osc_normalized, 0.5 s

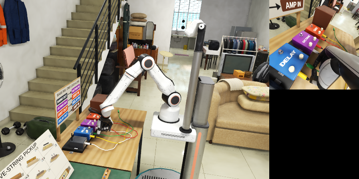R 578 162 36, 19 27 -94, 7 -96 -26, 0, tips 23 53 154, 26 79 155, 9 62 96, -14 57 85, -29 57 77. Base. Camera 131 1516 910, 13 -94 -33, -98 -16 6

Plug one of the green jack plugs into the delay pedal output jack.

[0.007, 0.000, -0.001, 0.008, 0.000, 0.006, 1.00, 0.000, 0.000, 0.000, 0.000, -0.007, -0.001, 0.001, 0.011, -0.031, -0.002, 0.008, -0.024, -0.005, 0.008, -0.020, 0.000, 0.000, 0.000]
